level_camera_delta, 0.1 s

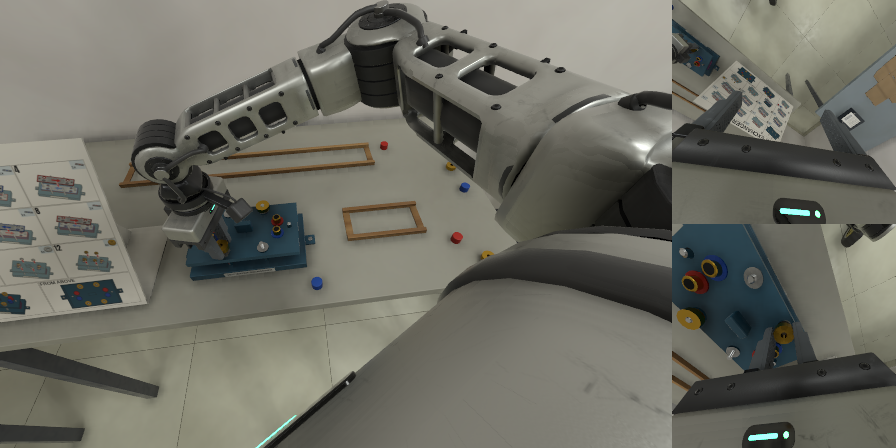R -212 424 281, 0 100 0, -13 0 -99, 25. L -516 -23 8, 0 100 0, -81 0 -59, 110. Base. Head -36 52. Camera 1329, 0 79 61, 100 0 0

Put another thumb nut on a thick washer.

R500503500500500500490 L500500500 B500500500
